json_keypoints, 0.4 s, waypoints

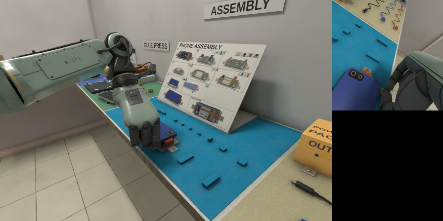R 442 110 23, -1 7 -100, 15 -99 -7, 0, tips 23 44 130, 25 67 130, 8 54 76, -13 52 67. Camera 374 -263 301, 29 86 -43, 94 -34 -4
{"arm": {"points": [443.1, 102.3, 143.1, 440.8, 120.1, 24.1, 443.7, 100.4, 22.7], "thumb": [23.3, 43.7, 129.9], "index": [24.7, 66.8, 130.0], "middle": [8.1, 54.4, 76.0], "ring": [-13.4, 52.2, 67.0]}}

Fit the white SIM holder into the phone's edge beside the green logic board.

{"arm": {"points": [446.7, 103.8, 143.4, 443.9, 121.4, 24.3, 446.9, 101.7, 23.0], "thumb": [24.5, 49.9, 126.9], "index": [26.0, 62.3, 128.5], "middle": [8.1, 53.6, 76.7], "ring": [-13.4, 52.3, 66.9]}}
